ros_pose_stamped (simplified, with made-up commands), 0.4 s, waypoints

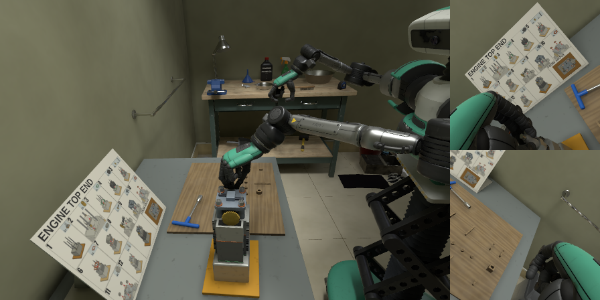R 511 -241 323, 0 1 -100, 98 18 0, 16, tips 17 25 106, 17 68 108, 6 43 74, -10 40 66, -21 39 59. L 614 275 239, 9 9 -99, -97 -23 -11, 1, tips 15 -39 124, 24 -56 125, 6 -53 125, -10 -43 56, -22 -41 50. Base. Camera 484 863 646, 22 -87 -44, -97 -23 -4
right_pose: {position: {x: 0.5107, y: -0.2405, z: 0.3229}, orientation: {x: -0.639, y: -0.769, z: -0.003, w: 0.002}}
right_gripper: {position: 0.0158}
right_thumb: {thumb_x: 0.0173, thumb_y: 0.0252, thumb_z: 0.1062}
right_index: {index_x: 0.0173, index_y: 0.0684, index_z: 0.1080}
right_middle: {middle_x: 0.0064, middle_y: 0.0434, middle_z: 0.0741}
right_ring: {ring_x: -0.0099, ring_y: 0.0404, ring_z: 0.0659}
right_little: {little_x: -0.0211, little_y: 0.0393, little_z: 0.0592}
left_pose: {position: {x: 0.6141, y: 0.2747, z: 0.2389}, orientation: {x: -0.784, y: 0.618, z: -0.008, w: 0.062}}
left_gripper: {position: 0.0007}
left_thumb: {thumb_x: 0.0146, thumb_y: -0.0389, thumb_z: 0.1239}
left_index: {index_x: 0.0237, index_y: -0.0562, index_z: 0.1251}
left_middle: {middle_x: 0.0059, middle_y: -0.0529, middle_z: 0.1252}
left_ring: {ring_x: -0.0105, ring_y: -0.0429, ring_z: 0.0561}
left_little: {little_x: -0.0220, little_y: -0.0415, little_z: 0.0504}
base: {forward: 0.0000, left: 0.0000, turn_left: 0.000}

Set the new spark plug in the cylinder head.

right_pose: {position: {x: 0.5106, y: -0.2408, z: 0.3229}, orientation: {x: -0.639, y: -0.769, z: -0.003, w: 0.002}}
right_thumb: {thumb_x: 0.0173, thumb_y: 0.0245, thumb_z: 0.1067}
right_index: {index_x: 0.0174, index_y: 0.0683, index_z: 0.1080}
right_middle: {middle_x: 0.0063, middle_y: 0.0438, middle_z: 0.0738}
right_ring: {ring_x: -0.0100, ring_y: 0.0406, ring_z: 0.0651}
right_little: {little_x: -0.0207, little_y: 0.0393, little_z: 0.0593}
left_pose: {position: {x: 0.6132, y: 0.2745, z: 0.2329}, orientation: {x: -0.784, y: 0.618, z: -0.008, w: 0.062}}
left_gripper: {position: 0.0000}
left_thumb: {thumb_x: 0.0161, thumb_y: -0.0478, thumb_z: 0.1209}
left_index: {index_x: 0.0227, index_y: -0.0504, index_z: 0.1235}
left_middle: {middle_x: 0.0059, middle_y: -0.0498, middle_z: 0.1238}
left_ring: {ring_x: -0.0107, ring_y: -0.0432, ring_z: 0.0560}
left_little: {little_x: -0.0215, little_y: -0.0412, little_z: 0.0507}
